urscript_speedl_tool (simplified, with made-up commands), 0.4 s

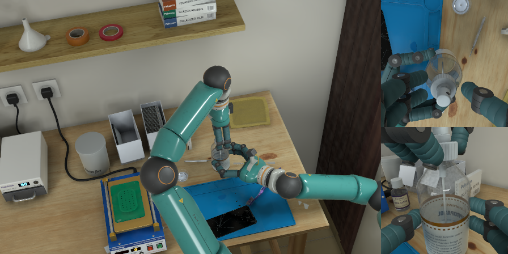R 18 1208 1004, -76 17 63, 63 -1 77, 47, tips 0 -32 145, 12 32 146, -12 32 146. L 10 1133 1012, 0 100 0, -23 0 97, 37, tips 0 27 145, 12 -26 147, -12 -26 147. Camera 1315, -5 73 68, 100 7 0

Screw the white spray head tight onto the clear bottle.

right: speedl(in_tool([0.000, 0.000, 0.000, 0.00, 0.00, 0.00]), a=5)
right: rq_move(189)
right: set_thumb([0.000, 0.000, 0.000])
right: set_index([0.000, 0.000, 0.000])
right: set_middle([0.000, 0.000, 0.000])
left: speedl(in_tool([0.001, 0.002, 0.002, 0.00, 0.00, -0.47]), a=5)
left: rq_move(198)
left: set_thumb([0.000, -0.010, 0.000])
left: set_index([0.000, 0.013, 0.000])
left: set_middle([0.000, 0.014, 0.000])
